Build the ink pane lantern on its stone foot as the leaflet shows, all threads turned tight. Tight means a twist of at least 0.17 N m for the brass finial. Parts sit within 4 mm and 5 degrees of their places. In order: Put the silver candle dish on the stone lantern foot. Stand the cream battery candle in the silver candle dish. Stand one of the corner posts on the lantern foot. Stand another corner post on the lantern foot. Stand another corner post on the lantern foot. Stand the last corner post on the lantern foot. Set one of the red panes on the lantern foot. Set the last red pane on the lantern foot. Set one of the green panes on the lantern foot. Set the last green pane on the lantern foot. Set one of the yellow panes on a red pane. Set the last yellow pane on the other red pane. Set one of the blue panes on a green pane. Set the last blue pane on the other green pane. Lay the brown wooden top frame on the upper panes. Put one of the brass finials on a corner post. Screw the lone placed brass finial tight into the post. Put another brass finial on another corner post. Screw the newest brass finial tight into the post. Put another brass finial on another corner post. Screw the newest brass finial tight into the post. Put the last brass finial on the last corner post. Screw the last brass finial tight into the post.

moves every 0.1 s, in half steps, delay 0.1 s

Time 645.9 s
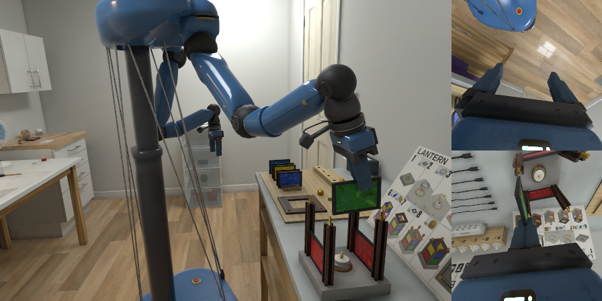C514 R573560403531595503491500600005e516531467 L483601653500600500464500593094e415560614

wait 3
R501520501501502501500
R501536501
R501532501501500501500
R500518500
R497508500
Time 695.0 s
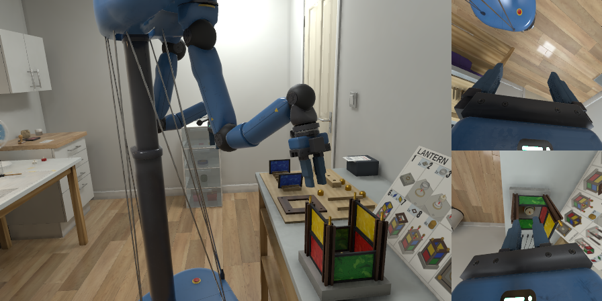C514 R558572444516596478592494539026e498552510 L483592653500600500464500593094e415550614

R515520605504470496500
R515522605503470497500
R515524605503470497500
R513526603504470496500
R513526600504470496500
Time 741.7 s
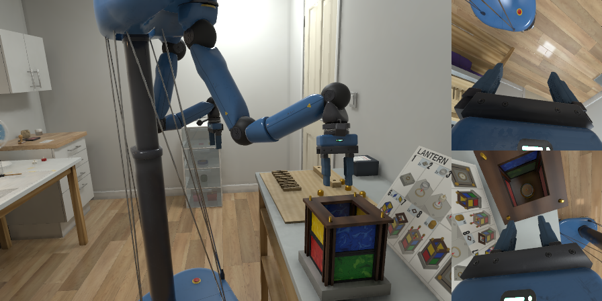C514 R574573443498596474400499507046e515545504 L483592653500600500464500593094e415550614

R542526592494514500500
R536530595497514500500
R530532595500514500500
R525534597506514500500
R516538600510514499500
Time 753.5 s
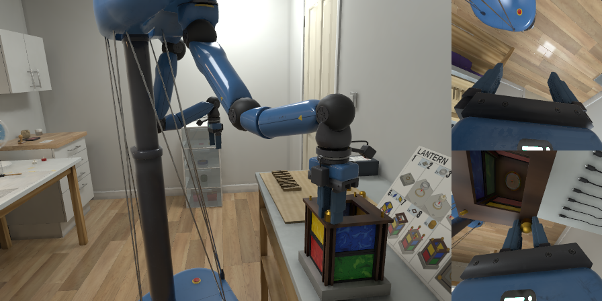C514 R554577402500600500528500404024e514526471 L483592653500600500464500593094e415550614

R500502500500606500500
R500502500500604500500
R500502500500604500500
R500502500500596500510
R500502500500558500509
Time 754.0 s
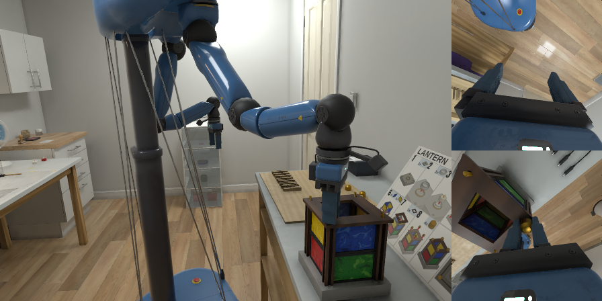C514 R554577402500600500436500423024e514526471 L483592653500600500464500593094e415550614

R500502500501516501500
R500502500500494500500
R501500499500482500500
R500498500500448500500
R500496500500412500500
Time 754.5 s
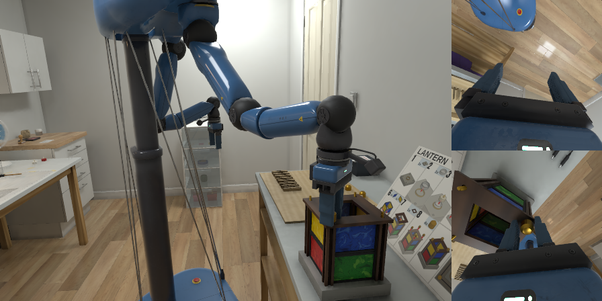C514 R554578402499600500445500416033e514526470 L483592652500600500464500593094e415550614

R499498501500398500500
R500498500501396499500
R500496500501394499500
R500496500500394500500
R499498501500394500500
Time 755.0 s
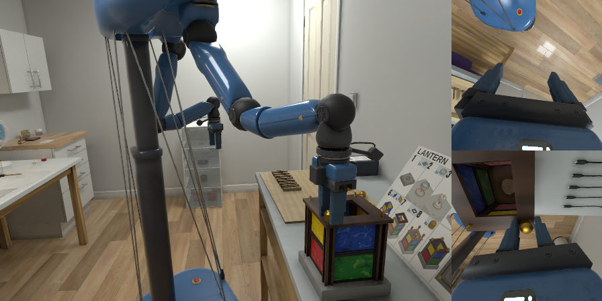C514 R554577402500600500541500409033e514526471 L483592652500600500464500593094e415550614

R499500501500394500500
R500500500500394500500
R500498500500394500500
R500498500501396501500
R500500500501394501500
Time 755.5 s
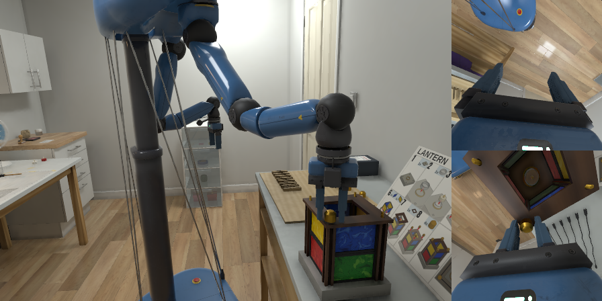C514 R554577402499600500599501486033e514526471 L483592653500600500464500593094e415550614

R500500500501394499500
R500500500501394499500
R500500500500394500500
R500498500500396500500
R500500500500396500500
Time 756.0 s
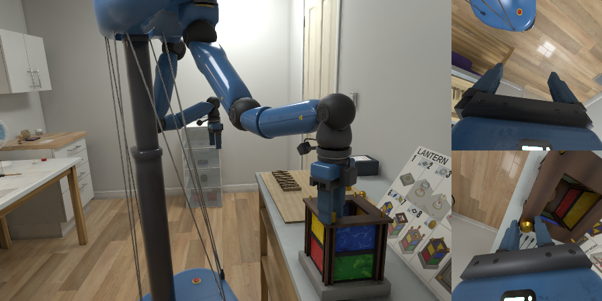C514 R554577402500600500564500577033e514526471 L483592653500600500464500593094e415550614

R500500500500394500500
R499500501500394500500
R499498501500394500500
R500500500501394501500
R500500500501396501500
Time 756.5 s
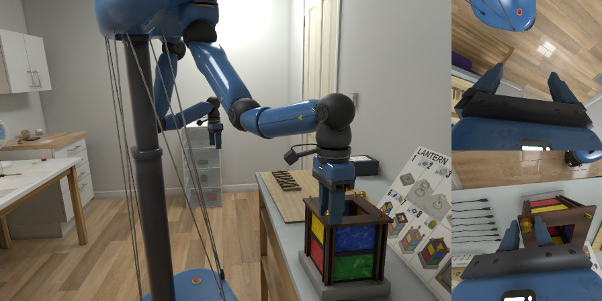C514 R554577402499600500468500595033e514526471 L483592653500600500464500593094e415550614

R500498500501396499500
R500500500501394499500
R500500500500394500500
R500498500500394500467
R500498500500394500500
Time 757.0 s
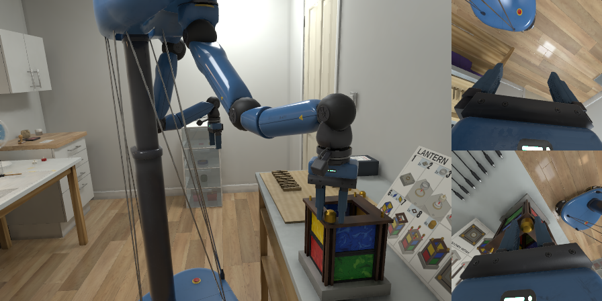C514 R554577402499600500403499523033e514526471 L483592653500600500464500593094e415550614

R500500500500402500500
R500500500501438499500
R500500500501476499500
hold
hold
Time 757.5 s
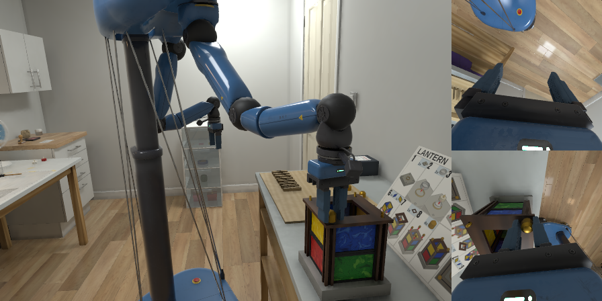C514 R554577402500600500403500475024e514526470 L483592653500600500464500593094e415550614

hold
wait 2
R499500501499546501500
R499500501499592501500
R500500500500604500500
R499500499500606500500
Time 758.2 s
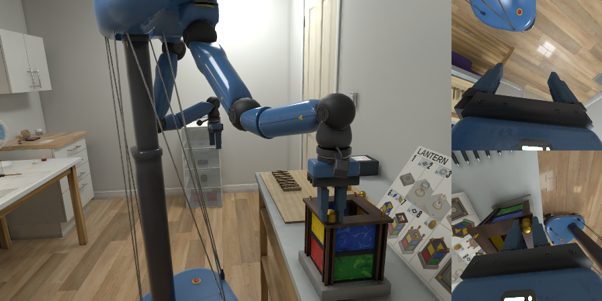C514 R554577402500600500402500519024e514526471 L483592653500600500464500593094e415550614

R500500500500608500500
R500500500499608501500
R500500500500606503500
R499500501500606500500
R499500501500608500500
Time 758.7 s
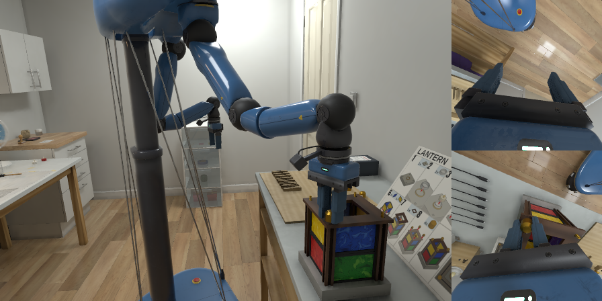C514 R554577402500600500465500594024e514526471 L483592653500600500464500593094e415550614

R500500500500608500500
R500500500501608501500
R500500500500608500500
R500500500500606500500
R500500500500606500500
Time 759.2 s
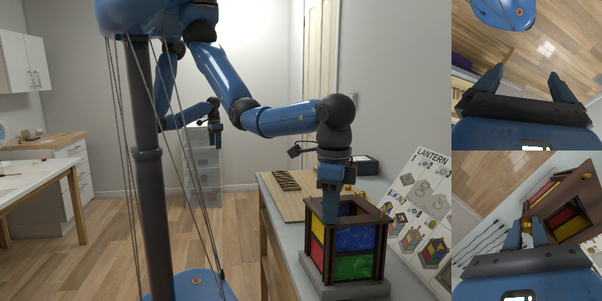C514 R554577402499600500563501578024e514526471 L483592653500600500464500593094e415550614

R500500500500608500500
R500500500500608500500
R500500500500608500500
R500500500500606500500
R500500500500606500500
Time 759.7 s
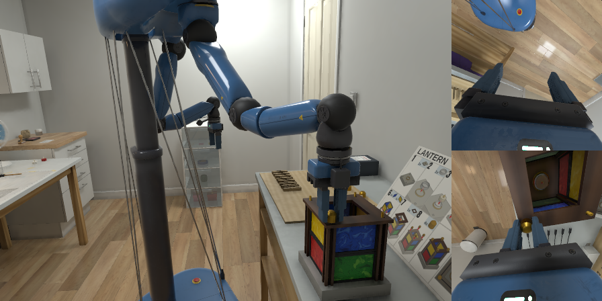C514 R554577402499600500599501486024e514526470 L483592653500600500464500593094e415550614

R500500500500608500500
R500500500500608500500
R499500501499608501500
R499500501499608501500
R500500500500606500500
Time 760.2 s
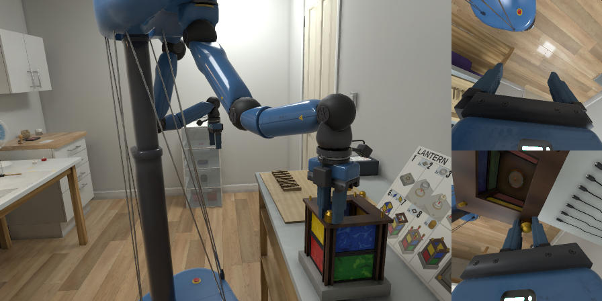C514 R554577402499600500539500408024e514526471 L483592653500600500464500593094e415550614

R500500500500606500500
R500500500499608501500
R500500500499608501500
R500500500500600500510
R500500500500558500509
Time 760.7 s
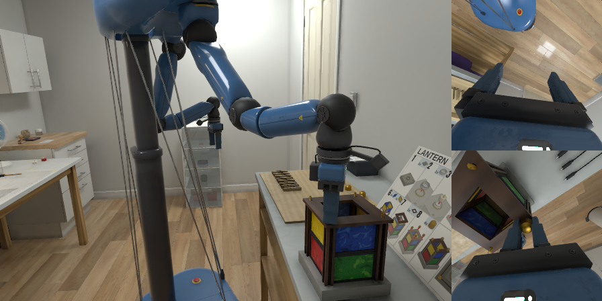C514 R554577402500600500442500418024e514526470 L483592653500600500464500593094e415550614

hold
R500500500500494500500
R499500501500482500500
R499500501500448500500
R500498500500412500500
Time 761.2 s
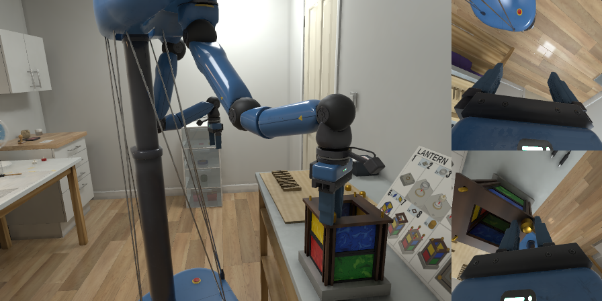C514 R554577402500600500439500421033e514526471 L483592653500600500464500593094e415550614

R500498500500398500500
R500500500500396500500
R500500500500394500500
R500500500500394500500
R500500500501394499500
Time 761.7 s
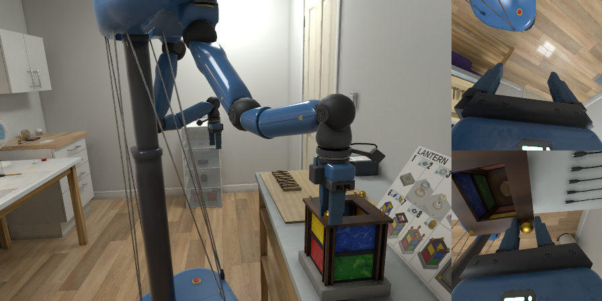C514 R554577402499600500532500405033e514526471 L483592653500600500464500593094e415550614

R500500500503394500500
R500498500500396500500
R500498500500394500500
R499500501500394500500
R499500501500394500500
